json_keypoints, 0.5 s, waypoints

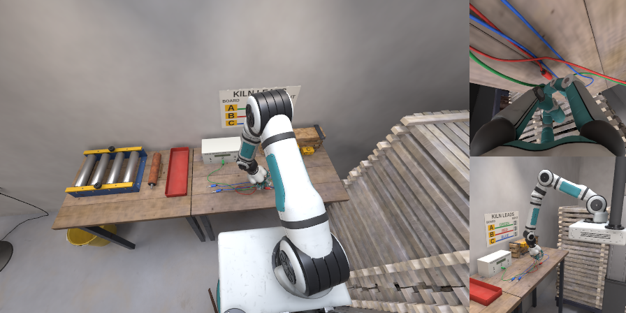R 492 -25 55, -5 -44 -90, -10 -89 44, 38, tips 0 28 100, 1 3 135, 15 21 147, -16 21 146, -10 0 142. Base. Camera 16 181 974, 59 -6 -81, -10 -100 0
{"arm": {"points": [497.0, 27.5, 162.9, 494.4, 0.9, 42.4, 488.8, -50.6, 67.7], "thumb": [0.0, 28.1, 99.9], "index": [0.9, 2.6, 134.5], "middle": [15.4, 21.2, 147.0], "ring": [-15.7, 21.0, 146.3], "little": [-9.9, -0.4, 141.8]}, "base": [0.0, 0.0, 0.000]}

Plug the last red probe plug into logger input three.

{"arm": {"points": [496.9, 27.5, 162.8, 494.5, 3.5, 41.0, 488.4, -53.2, 68.8], "thumb": [0.0, 27.5, 99.1], "index": [-7.4, 2.0, 128.0], "middle": [18.4, 25.2, 146.0], "ring": [-17.7, 25.0, 146.3], "little": [3.2, 1.6, 132.8]}}
